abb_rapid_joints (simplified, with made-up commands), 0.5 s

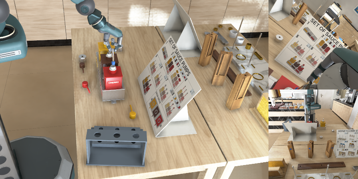R joints 25 18 131 -6 0, 492 -182 1062, 0 0 -100, 91 -42 0, 0, tips 15 35 124, 16 55 125, 6 45 65. Torso joints 759. Base. Camera 24 -1144 1723, 41 65 -64, 88 -48 7
MoveAbsJ [24.8,17.8,131.0,-5.8,0.1], v10, fine, tool0;
g_MoveTo 0.0;
Set_thumb [15.4,35.2,124.1];
Set_index [16.1,55.2,125.4];
Set_middle [6.4,44.6,64.7];
Set_torso [759.2];
Set_base [0.0,0.0,0.0];

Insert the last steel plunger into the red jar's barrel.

MoveAbsJ [25.1,18.9,129.6,-3.3,5.3], v20, fine, tool0;
g_MoveTo 0.2;
Set_thumb [16.2,41.3,122.4];
Set_index [17.1,48.9,123.3];
Set_middle [6.4,44.6,64.5];
